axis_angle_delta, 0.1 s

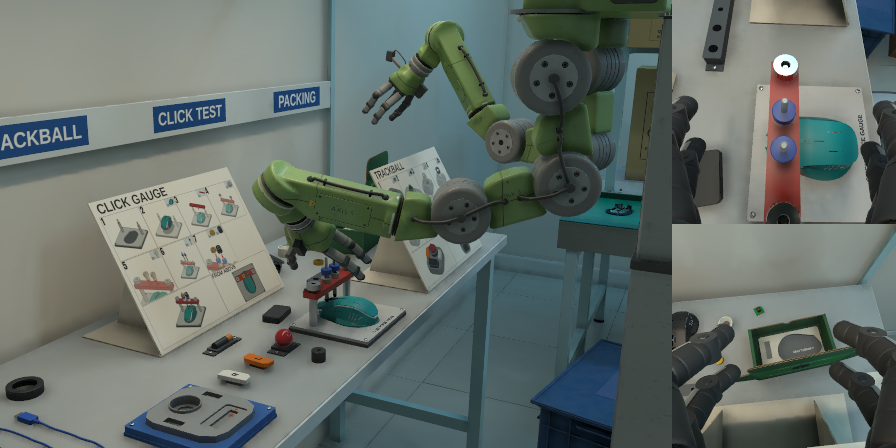R 603 -352 365, 67 -6 -74, -9 -100 0, 74, tips 18 -45 146, 18 45 147, -18 45 147, -18 -45 147. L 488 155 124, -2 -69 -72, -100 1 2, 126, tips 19 75 146, 18 -73 147, -18 -74 147, -18 74 146. Base. Camera -142 1380 562, 43 -86 -25, -89 -45 1

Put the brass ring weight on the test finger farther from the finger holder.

right position: 0.0 0.0 0.0; gripper: 7.5; thumb: 0.0 0.0 0.0; index: 0.0 0.0 0.0; middle: 0.0 -0.1 0.0; ring: 0.0 0.0 0.0
left position: 0.0 0.0 0.5; thumb: 0.0 -0.1 0.0; index: 0.0 0.0 0.0; middle: 0.0 0.0 0.0; ring: 0.0 0.0 0.0
base: 0.0 0.0 0.0
